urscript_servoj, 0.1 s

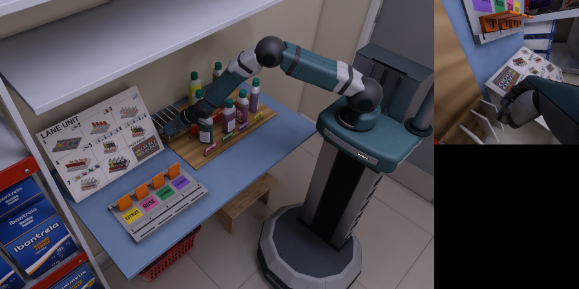R joints 55 64 84 -18 -67, 447 -594 950, -18 -71 -68, 98 -12 -14, 15, tips 15 32 124, 21 61 125, 4 62 125. Torso joints 796. Base. Camera 1056 354 2022, -47 -50 -72, -73 68 1
servoj([0.9572, 1.1084, 1.4604, -0.3183, -1.1696])
rq_move(216)
set_thumb([0.015, 0.032, 0.124])
set_index([0.021, 0.061, 0.125])
set_middle([0.004, 0.062, 0.125])
set_torso([0.796])
set_base([0.000, 0.000, 0.0000])

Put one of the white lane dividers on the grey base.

servoj([0.9599, 1.1337, 1.4336, -0.3146, -1.1592])
rq_move(228)
set_thumb([0.015, 0.036, 0.124])
set_index([0.021, 0.057, 0.125])
set_middle([0.004, 0.058, 0.125])
set_base([0.000, 0.000, 0.0003])
